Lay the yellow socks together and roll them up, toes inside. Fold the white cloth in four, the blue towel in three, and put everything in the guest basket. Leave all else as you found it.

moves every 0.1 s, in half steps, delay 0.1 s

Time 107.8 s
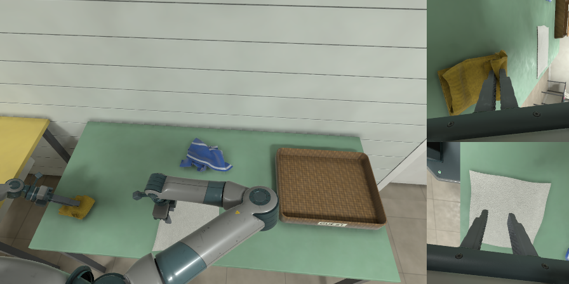C554 R452765346500600499512501599040e531681319 L336799373582557495557418497008e233714322

hold
hold
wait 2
L501498498501500498540
L501498498501500498540
L496496499500500500539
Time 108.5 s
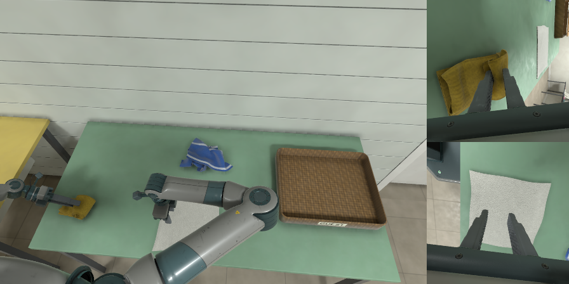C554 R452765346500600499512501599040e531681319 L336799373582557495557418497036e234714322

L485490499
L471482498
L458470500501500504500
L451464500502500513500
L462458499502500530500
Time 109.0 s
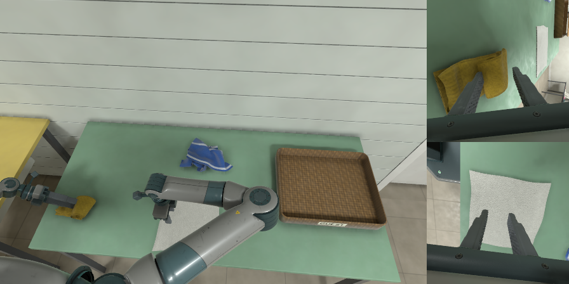C554 R452765346500600499512501599040e531681319 L331796373581558495558419497060e232712320

L482458496500500547500e490424528
L503464497503500558500
L515470499504500561500
L523480500503500565500
L534492499503500571500
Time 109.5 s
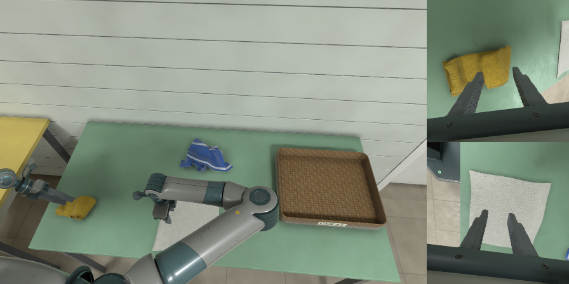C554 R452765346500600499512501599040e531680319 L329788372556583496583444496060e230699325

L542502500504500578500
L550510503506498580500
L554512502507498583500e675518666
L555514500506498580500e703518658
L549518498505500576500
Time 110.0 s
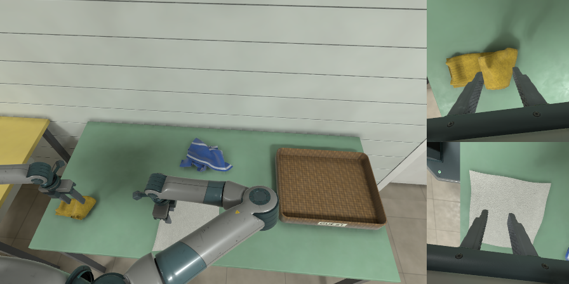C554 R452765346500600499512501599040e531680319 L338790373505600499600495495060e251700352

L533528497504500561500
L516542497502500543500
L497556497
L487560495
L484550497
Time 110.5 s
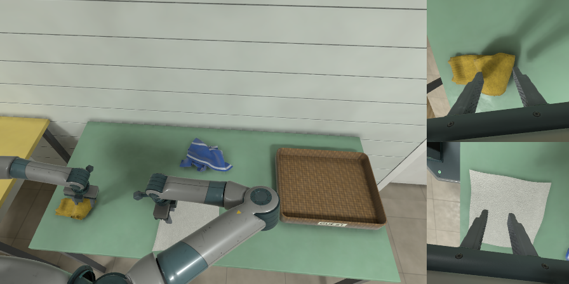C554 R452765346500600499511501599040e531681319 L343798373469595501595531496060e283705370

L488536498
L494520498
hold
hold
hold
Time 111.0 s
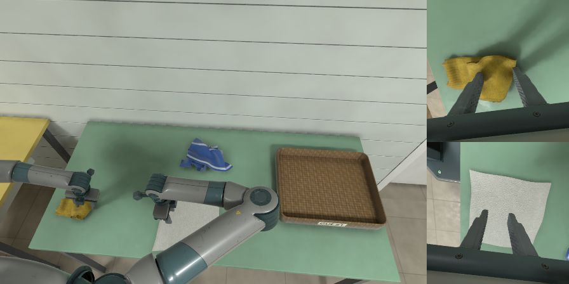C554 R452765345500600500512501599040e531681319 L342803373470595501595531496060e283709369

hold
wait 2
L496502499500500500460
L494502498499500502490
L490502499499500502490
L488500498500500500490
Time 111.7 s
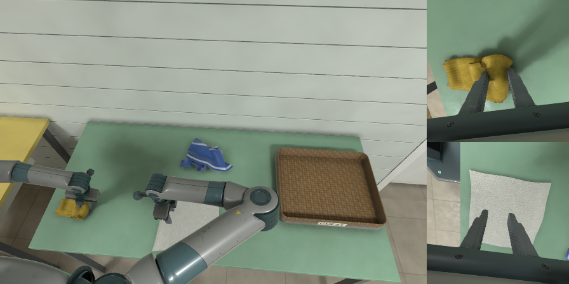C554 R452765346500600499512501599040e531681319 L341804373469595501595531496050e283709368

L486496497499500496490
L485488499500500489490
L481468500499500474490
L477448498497500454490e373454445
L466440499497500437490e331448409
